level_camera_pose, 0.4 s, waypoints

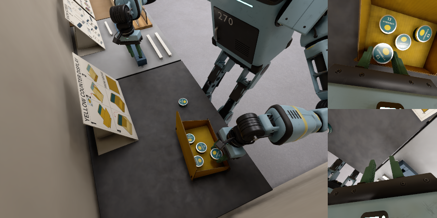R -171 589 765, 17 98 -5, -95 18 26, 35. L 187 708 261, -33 94 -8, -24 0 97, 46. Base. Camera 1551, -4 82 57, 100 4 0
R457647441517598495405518526035 L547677315467594492476500597046 B500500500

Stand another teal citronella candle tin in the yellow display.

L547688316467594492476500597057
